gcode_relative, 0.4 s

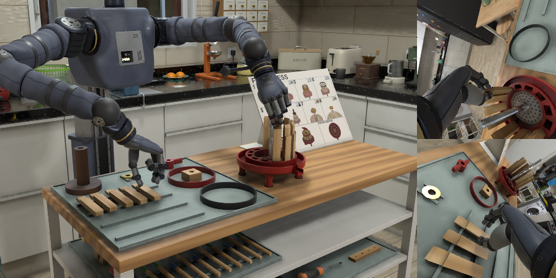R 497 -326 55, 14 -5 -99, 31 95 0, 30, tips 15 24 124, 24 69 125, 6 69 125, -9 40 66, -21 39 60. L 710 -19 186, 22 27 -94, -63 77 7, 3, tips 15 -39 125, 21 -58 123, 4 -57 121, -10 -40 66, -21 -39 59. Base. Camera 1328 -1183 499, -57 78 -27, 81 59 0

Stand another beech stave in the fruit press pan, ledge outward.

T1 G91 G1 X0.5 Y0.9 Z-10.1 A0.0 B0.0 C0.0 S30.1
T2 G91 G1 X0.2 Y0.2 Z-9.5 A0.0 B0.0 C0.0 S0.0
